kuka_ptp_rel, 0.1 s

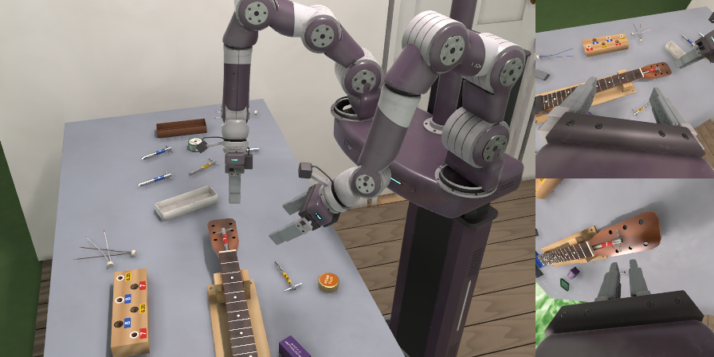R joints 25 42 14 119 90 23 95, 398 -247 157, 23 33 -92, -44 -81 -40, 20. L joints -5 0 53 111 125 40 17, 428 39 282, 51 -57 -64, -74 -67 0, 94. Torso joints 828. Camera 943 837 1039, -42 -71 -56, -85 52 -1

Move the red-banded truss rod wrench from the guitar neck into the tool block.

R: PTP_REL {A1 -0.89, A2 0.87, A3 0.52, A4 -1.15, A5 1.32, A6 -0.06, A7 -0.48}
R: GRIP(15.5)
